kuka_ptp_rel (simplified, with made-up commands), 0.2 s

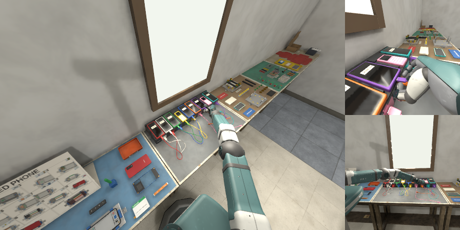R joints -43 87 32 7 57, 661 610 59, -1 68 -73, 100 1 0, 11, tips 17 28 106, 17 66 108, 6 43 74. Torso joints 698. Base. Head 52 50. Camera -13 234 825, 40 51 -77, 79 -62 0

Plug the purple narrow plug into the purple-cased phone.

PTP_REL {A1 0.13, A2 -1.23, A3 2.66, A4 -1.68, A5 -0.05}
GRIP(12.7)
SET_index({index_x 0.3, index_y 0.9, index_z 0.8})
SET_middle({middle_x 0.1, middle_y 0.4, middle_z 1.1})
